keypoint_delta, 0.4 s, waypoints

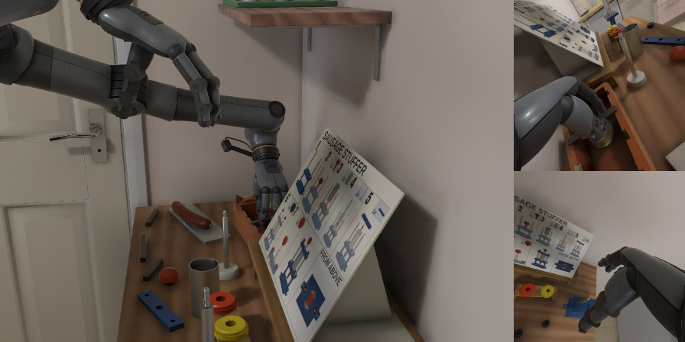R -116 148 710, 0 100 0, 98 0 -21, 96, tips 17 -13 122, 29 106 123, 6 107 125, -18 107 121. L 12 509 1214, -8 99 -8, -34 5 94, 8, tips 17 -33 124, 25 -58 124, 6 -57 124, -13 -56 121. Base. Camera 588, 0 31 95, 100 1 0

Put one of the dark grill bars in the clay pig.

R500500500 L499500503498500505501500496t500503500i500497500m500497501r500498500 B500500500
